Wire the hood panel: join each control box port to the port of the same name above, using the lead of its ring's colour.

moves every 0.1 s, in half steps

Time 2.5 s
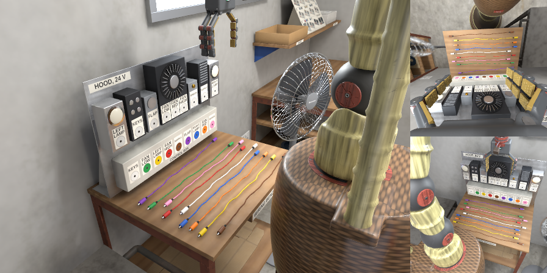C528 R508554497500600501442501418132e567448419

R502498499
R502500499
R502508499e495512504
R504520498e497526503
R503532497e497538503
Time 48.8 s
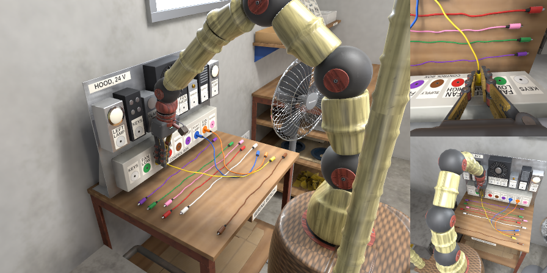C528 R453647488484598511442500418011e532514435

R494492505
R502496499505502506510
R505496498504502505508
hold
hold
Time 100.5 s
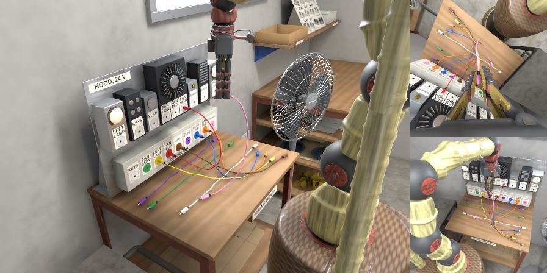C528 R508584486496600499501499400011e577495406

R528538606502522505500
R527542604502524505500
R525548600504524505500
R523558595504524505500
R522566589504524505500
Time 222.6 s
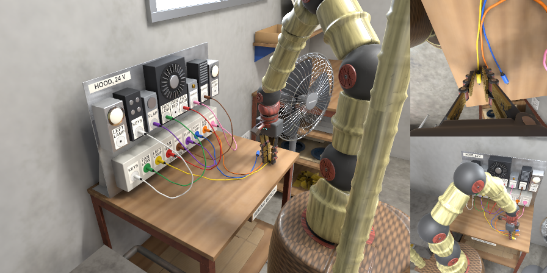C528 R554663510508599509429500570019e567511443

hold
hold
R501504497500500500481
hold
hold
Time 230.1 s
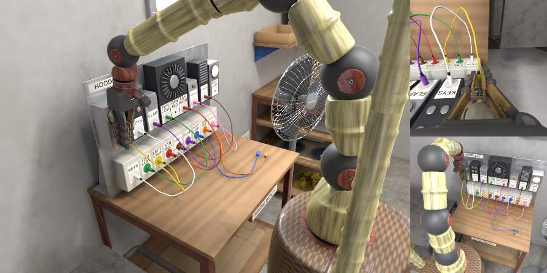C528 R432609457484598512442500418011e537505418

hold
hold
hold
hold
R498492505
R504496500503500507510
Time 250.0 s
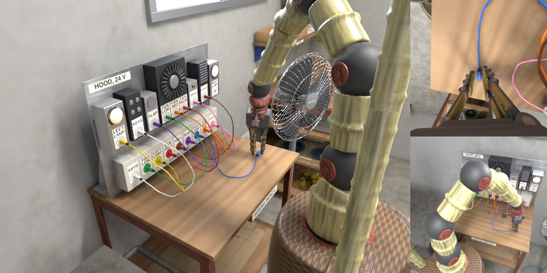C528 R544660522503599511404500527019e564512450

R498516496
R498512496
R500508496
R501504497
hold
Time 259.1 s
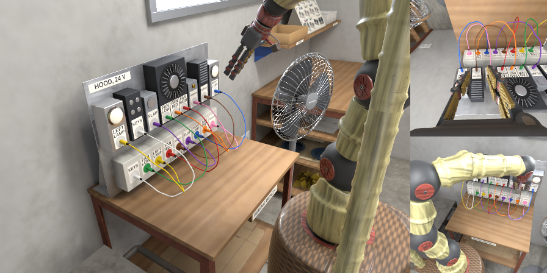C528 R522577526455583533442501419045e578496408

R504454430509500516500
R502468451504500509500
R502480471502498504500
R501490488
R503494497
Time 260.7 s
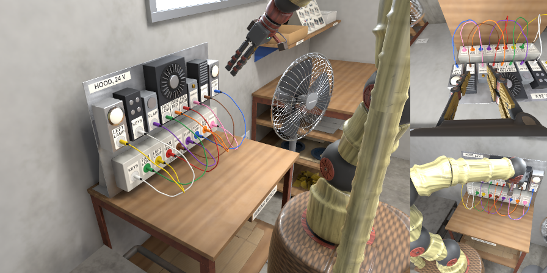C528 R522572517450579536442500418045e582496393

hold
hold
hold
hold
hold
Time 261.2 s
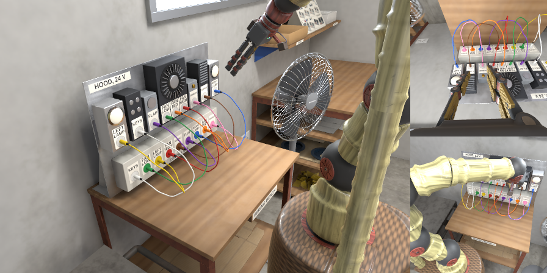C528 R522572517450579536442500418045e582496393

done
